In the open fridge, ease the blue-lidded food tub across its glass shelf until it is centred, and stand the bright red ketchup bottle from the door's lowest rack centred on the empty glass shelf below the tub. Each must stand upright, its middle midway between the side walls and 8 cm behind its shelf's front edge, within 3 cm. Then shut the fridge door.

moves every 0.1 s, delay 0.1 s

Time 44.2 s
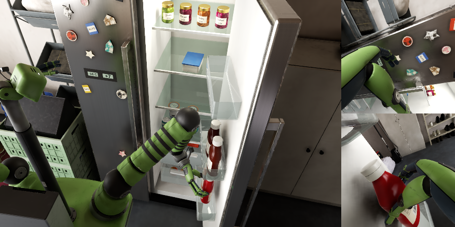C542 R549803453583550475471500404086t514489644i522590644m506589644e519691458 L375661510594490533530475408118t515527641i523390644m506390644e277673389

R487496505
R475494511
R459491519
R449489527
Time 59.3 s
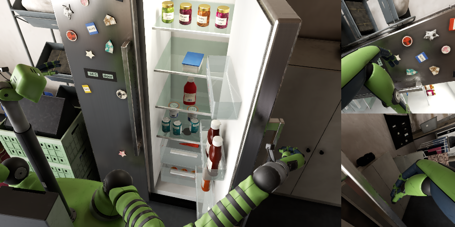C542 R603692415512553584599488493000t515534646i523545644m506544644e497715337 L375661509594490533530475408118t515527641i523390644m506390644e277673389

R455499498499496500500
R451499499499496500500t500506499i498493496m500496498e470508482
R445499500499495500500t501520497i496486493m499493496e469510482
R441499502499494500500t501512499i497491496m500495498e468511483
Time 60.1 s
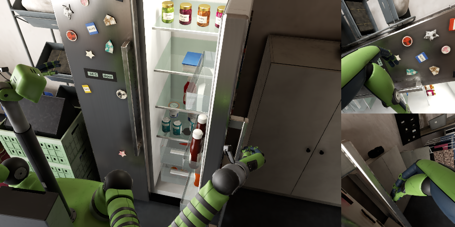C542 R566692415504555584599488503000t515537646i524546645m506545644e475720325 L375661509594490533530475408118t515527641i523390644m506390644e277673389

R431499518499494501500e465506490
R432499522499494500500e470505493
R433499525498494500500t499500500e471503494
R434499529498494500500t500499500i499499499e473500496
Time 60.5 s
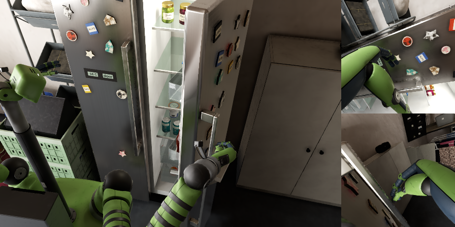C542 R543692421499556583599488509000t515538645i524546644m505546644e462722321 L375661509594490533530475408118t515527641i523390644m506390644e277673389

R435499532499495501500e474496498
R437500535499495501500t500500499i499498499e475493499
R439499538499496500500t500501500e479490501
R442500541499496500500
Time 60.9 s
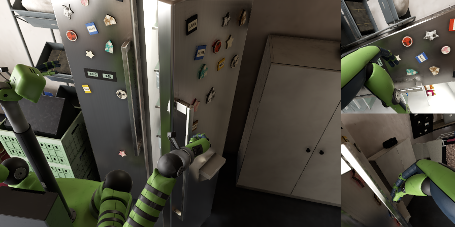C542 R520692432494557582598488515000t514537645i524546644m505545644e453721320 L375661509594490533530475408118t515527641i523390644m506390644e277673389

R443500544499497500500
R445500547
R447499550499498500500e484467512
R450500553
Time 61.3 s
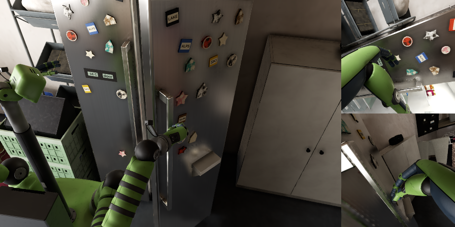C542 R501691446492558581598488518000t514537645i524546644m505545644e445715322 L375661509594490533530475408118t515527641i523390644m506390644e277673389

R453500555t501513498i498491496m500495498
R456500557t502525496i496485493m500492496
R459500559500500501500t502525496i496485493m500492496
R462500561t501503500i498497499m501498499e479446536
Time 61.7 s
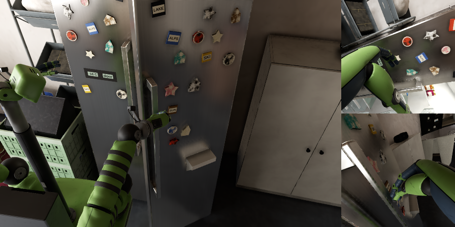C542 R485691464492559581598488518000t514540645i524543643m505545644e438700328 L375661509594490533530475408118t515527641i523390644m506390644e277673389

R465501563500501500500t501496501i499502501m501500500e477444543
R468500565500501500500t501496500
R471500567500502500500t501514498i497493496m500495497
R475500567t501516497i497491495m499495497
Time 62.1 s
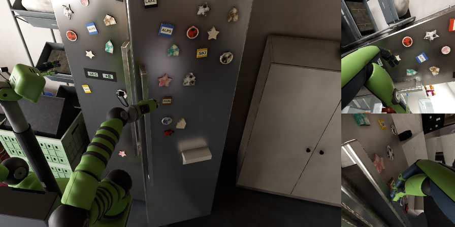C542 R473691485493559580598488517000t514537646i524545644m506545644e430681342 L375661509594490533530475408118t515527641i523390644m506390644e277673389

R478501566500502500500t500504499i499497498m499498499
R483500563501502501500t500498500i501501500m499500500
R487500559501502501500t500497500e478469561
R491500554501502501500t500498500e483475556
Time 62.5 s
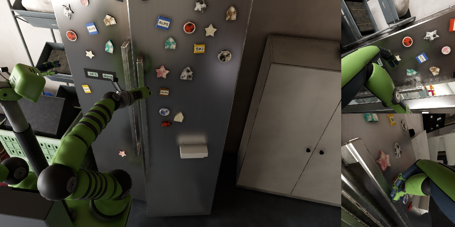C542 R466692507495559580598489514000t514538645i524546644m505546644e420665364 L375661509594490533530475408118t515527641i523390644m506390644e277673389

R493500548500502500500t500500499i500499500m500499500e486480551
R495500543500502500500e487485546
R497500537e489488540
R499500532501502500500t500497500m500499500e492491534
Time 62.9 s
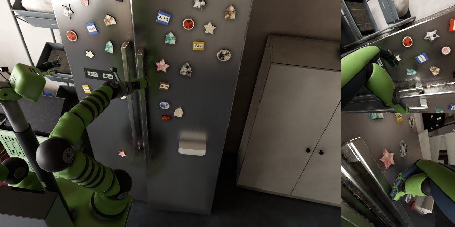C542 R463692524497559580599489512000t514539645i525546644m505546645e414658382 L375661509594490533530475408118t515527641i523390644m506390644e277673389

R500500526e494493528
R501500521e495495523
R501499517t499499499e497497518
R501499514t499500499m500499499
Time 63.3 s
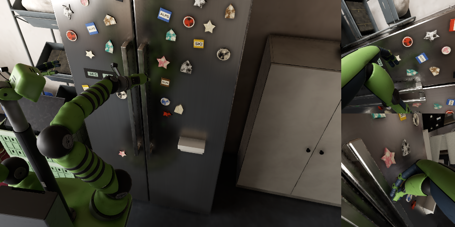C542 R463692533499559581599489510000t514537645i525546644m505546645e412655393 L375661510594490533530475408118t515527641i523390644m506390644e277673389

R501500512500501500500
R501500509t500498500
R501500506
Rt500499500
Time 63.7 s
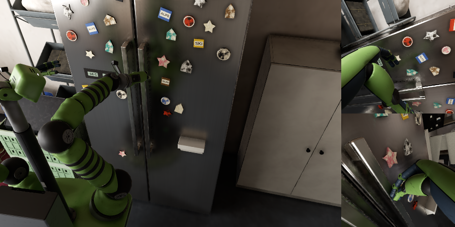C542 R463692536499559581599489509000t514538645i524544644m505546644e411654397 L375661509594490533530475408118t515527641i523390644m506390644e277673389

Rt500501499i499500500
Ri500501500
hold
hold
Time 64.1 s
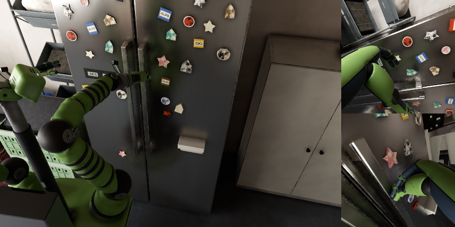C542 R464691537499559581599489509000t513538645i523544643m505546644e411654398 L375661509594490533530475408118t515527641i523390644m506390644e277673389

Rt500499500i501501501
R500500502t499499499
R499500496
R496500487
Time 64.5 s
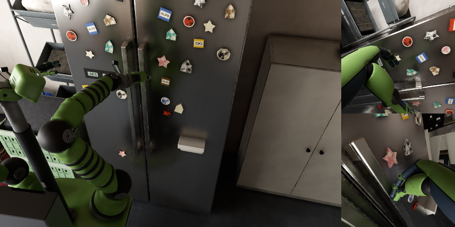C542 R464692537499559581599489509000t513538645i524544643m505546644e411654398 L375661509594490533530475408118t515527641i523390644m506390644e277673389

R494495474t499491501i503508503m500506502
R492489460t499465502i505529505m500529505
R490483452t498446499i502554503m501553503
R490481450t501444494i500552499m500553499
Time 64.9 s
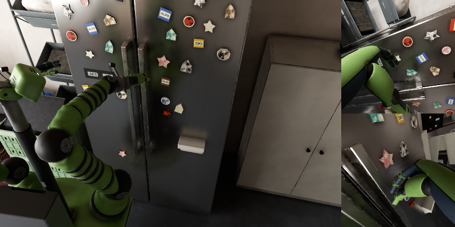C542 R461689528499559581599489509029t512519647i529563648m505563648e411656390 L375661510594490533530475408118t515527641i523390644m506390644e277673390

R491482457t502464494i498538495
R493485466t502480494i496517495m500517495
R496490479e511508476
R498495489t500497499e508503488
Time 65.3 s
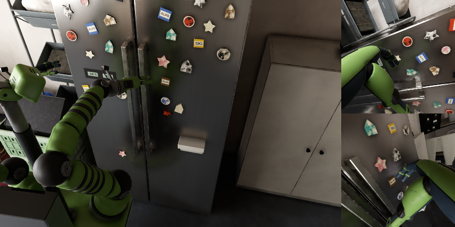C542 R458683513499558581599489509118t514473641i526610644m505609645e414662373 L375661509594490533530475408118t515527641i523390644m506390644e277673390

Rt501500500i499500500m501501500e505500496
R501500500i499500500
hold
hold
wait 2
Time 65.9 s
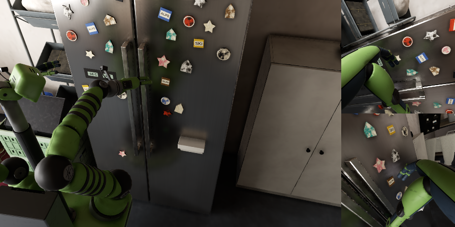C542 R457683512499559581599489509118t515472640i523611644m506611644e416663370 L375661509594490533530475408118t515527641i523390644m506390644e277673389

hold
R502501500
hold
hold
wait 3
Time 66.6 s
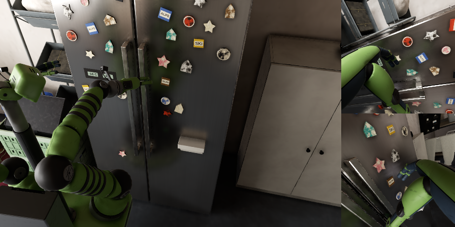C542 R458683511499559581599489509118t515472640i523611644m506611644e416663370 L375661509594490533530475408118t515527641i523390644m506390644e277673389

hold
hold
hold
hold
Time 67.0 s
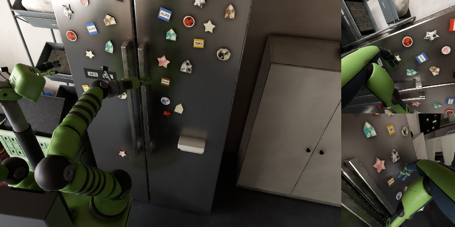C542 R458683511499559581599489509118t515472640i523611644m506611644e416663370 L375661509594490533530475408118t515527641i523390644m506390644e277673389

hold
